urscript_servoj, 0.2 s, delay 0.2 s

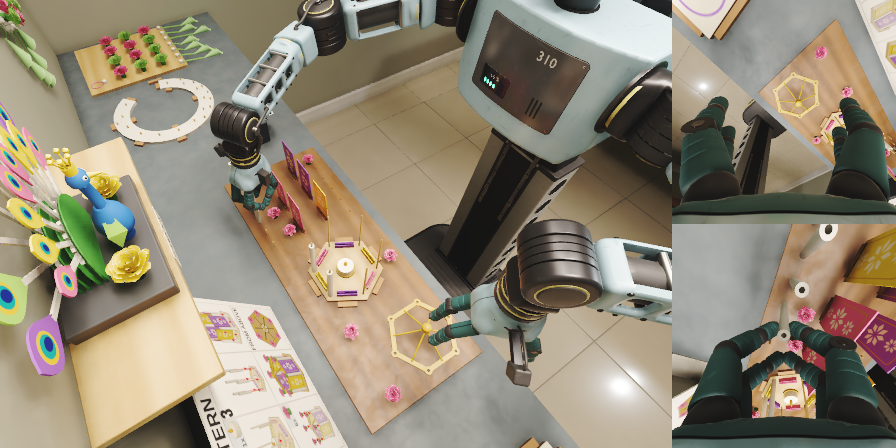R joints 79 31 -87 64 -98 84 12, 587 -210 120, 0 0 -100, -93 -37 0, 6, tips 18 -11 130, 19 11 130, -19 6 128, -19 -7 128. L joints 100 68 -93 111 -84 94 1, 442 293 249, 0 0 -100, 74 -67 0, 112, tips 19 66 131, 19 -66 131, -19 -66 131, -19 66 131. Torso joints 735. Base. Camera 709 322 789, -30 -47 -83, -85 53 0
servoj([1.3819, 0.5391, -1.5122, 1.1212, -1.7058, 1.4622, 0.2020]) # right
rq_move(241) # right
set_thumb([0.018, -0.011, 0.130]) # right
set_index([0.019, 0.011, 0.130]) # right
set_middle([-0.019, 0.006, 0.128]) # right
set_ring([-0.019, -0.007, 0.128]) # right
servoj([1.7516, 1.1883, -1.6275, 1.9392, -1.4702, 1.6435, 0.0145]) # left
rq_move(0) # left
set_thumb([0.019, 0.066, 0.131]) # left
set_index([0.019, -0.066, 0.131]) # left
set_middle([-0.019, -0.066, 0.131]) # left
set_ring([-0.019, 0.066, 0.131]) # left
set_torso([0.735])
set_base([0.000, 0.000, 0.0000])

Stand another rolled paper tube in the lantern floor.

servoj([1.4770, 0.5182, -1.4763, 1.2505, -1.6687, 1.5886, 0.3454]) # right
rq_move(255) # right
set_thumb([0.018, -0.004, 0.128]) # right
set_index([0.019, -0.001, 0.125]) # right
set_middle([-0.019, 0.000, 0.126]) # right
set_ring([-0.019, -0.001, 0.126]) # right
servoj([1.7515, 1.1889, -1.6275, 1.9389, -1.4703, 1.6433, 0.0137]) # left
